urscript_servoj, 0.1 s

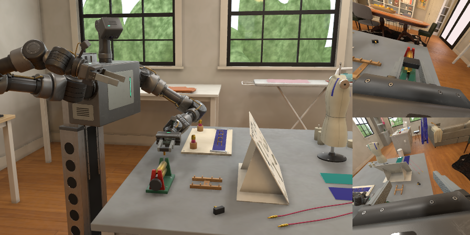R joints 69 114 -35 142 -35 7 -58, 396 -404 1189, 87 37 -32, 39 -92 2, 110. L joints 53 31 -94 123 4 -22 52, 400 -78 855, 26 -94 -21, -96 -27 0, 39. Torso joints 644. Camera 1074 -1392 1326, -42 88 -22, 91 42 -1
servoj([1.2124, 1.9904, -0.6090, 2.4830, -0.6083, 0.1152, -1.0131]) # right
rq_move(0) # right
servoj([0.9179, 0.5405, -1.6386, 2.1535, 0.0635, -0.3852, 0.9113]) # left
rq_move(165) # left
set_torso([0.644])

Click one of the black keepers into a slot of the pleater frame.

servoj([1.2135, 1.9910, -0.6113, 2.4827, -0.6072, 0.1155, -1.0142]) # right
servoj([0.9079, 0.5349, -1.6416, 2.1446, 0.0671, -0.3819, 0.8985]) # left
rq_move(192) # left
